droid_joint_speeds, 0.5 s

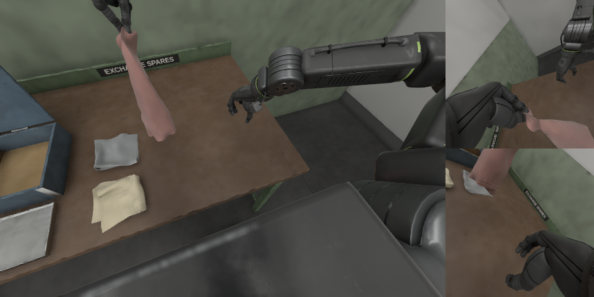R joints 117 67 -123 132 68 -52 47, 438 -199 158, -5 -2 -100, 90 43 -6, 41, tips 13 13 104, 20 66 105, 5 66 105, -8 34 55, -18 33 50. L joints 127 31 -101 88 121 -63 2, 518 29 399, -1 0 -100, -57 82 0, 0, tips 10 -36 104, 20 -41 105, 5 -41 105, -9 -36 47, -18 -35 43. Torso joints 690. Base. Head -20 58. Camera 118 -24 546, 50 -18 -85, -34 -94 0

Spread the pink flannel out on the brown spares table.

[0.00, 0.00, 0.00, 0.00, 0.00, 0.00, 0.00, 0.50, 0.000, 0.000, 0.000, 0.000, 0.000, 0.000, 0.000, 0.000, 0.000, 0.000, 0.000, 0.000, 0.000, 0.000, 0.000, 0.00, 0.00, 0.00, 0.00, 0.00, 0.00, 0.00, 1.00, 0.000, 0.000, 0.000, 0.000, 0.000, 0.000, 0.000, 0.000, 0.000, 0.000, 0.000, 0.000, 0.000, 0.000, 0.000, 0.000, 0.000, 0.000, 0.000, 0.00, 0.00]
